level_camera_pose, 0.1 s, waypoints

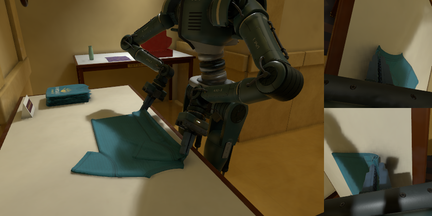R -88 429 1076, -52 83 -21, 76 56 33, 7. L 73 426 676, -32 75 -58, -76 -57 -32, 4. Base. Camera 465, 0 37 93, 100 1 0
R478607519448583479576556533007 L518606419468575442424443468004 B500500500

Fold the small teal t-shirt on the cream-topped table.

R480609520448583480576556533008 L520608420468575442424444468000
